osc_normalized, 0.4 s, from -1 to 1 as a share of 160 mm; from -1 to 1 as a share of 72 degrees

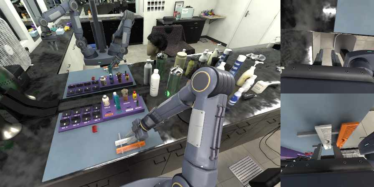R 381 -56 36, 0 71 -71, -100 0 0, 34. L 263 418 242, 0 0 -100, 0 -100 0, 25. Base. Camera 52 -24 682, 71 -22 -67, -29 -96 0

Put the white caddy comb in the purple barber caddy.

[-0.001, -0.003, -0.033, 0.000, 0.000, 0.000, 0.58, 0.000, 0.000, 0.000, 0.000, 0.000, 0.000, 0.55, 0.000, 0.000, 0.000]
